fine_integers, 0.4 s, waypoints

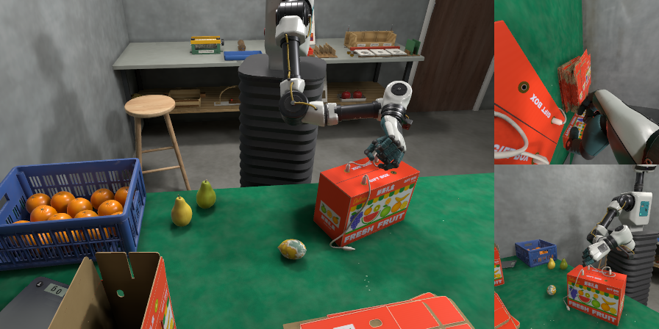R 303 -596 258, -61 -39 -69, 54 -84 0, 14, tips 18 26 106, 17 68 108, 6 44 74, -10 40 66, -21 39 59. Base. Camera 128 -1457 781, -18 82 -55, 98 21 0
30350,-59564,25836,25944,7606,-11057,1427,1757,2647,10630,1715,6770,10770,583,4378,7425,-958,3976,6557,-2139,3861,5912,0,0,0

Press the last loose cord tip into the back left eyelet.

29589,-60025,25376,25941,7610,-11064,1397,1752,2641,10630,1708,6744,10761,580,4405,7445,-959,3961,6555,-2111,3888,5845,0,0,0
